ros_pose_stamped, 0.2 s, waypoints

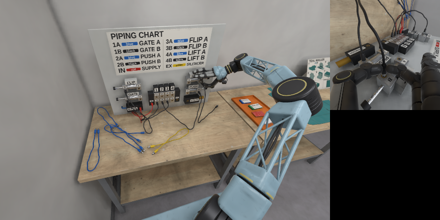R 810 -325 247, 32 74 -59, 6 61 79, 6, tips 0 -18 158, 30 102 174, 0 12 161, -30 93 177. Base. Head -16 40. Camera 21 179 749, 74 -21 -64, -28 -96 0
pose: {position: {x: 0.8104, y: -0.3245, z: 0.2469}, orientation: {x: 0.096, y: 0.888, z: 0.430, w: 0.133}}
gripper: {position: 0.0060}
thumb: {thumb_x: 0.0000, thumb_y: -0.0177, thumb_z: 0.1584}
index: {index_x: 0.0303, index_y: 0.1017, index_z: 0.1742}
middle: {middle_x: 0.0000, middle_y: 0.0116, middle_z: 0.1612}
ring: {ring_x: -0.0303, ring_y: 0.0933, ring_z: 0.1770}
base: {forward: 0.0000, left: 0.0000, turn_left: 0.000}
head: {pan: -0.281, tilt: 0.698}

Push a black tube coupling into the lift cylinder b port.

pose: {position: {x: 0.8121, y: -0.3256, z: 0.2471}, orientation: {x: 0.097, y: 0.888, z: 0.430, w: 0.134}}
gripper: {position: 0.0000}
thumb: {thumb_x: 0.0000, thumb_y: -0.0047, thumb_z: 0.1504}
index: {index_x: 0.0303, index_y: 0.1082, index_z: 0.1704}
middle: {middle_x: 0.0000, middle_y: -0.0094, middle_z: 0.1472}
ring: {ring_x: -0.0303, ring_y: 0.0942, ring_z: 0.1762}
base: {forward: 0.0002, left: 0.0000, turn_left: 0.000}
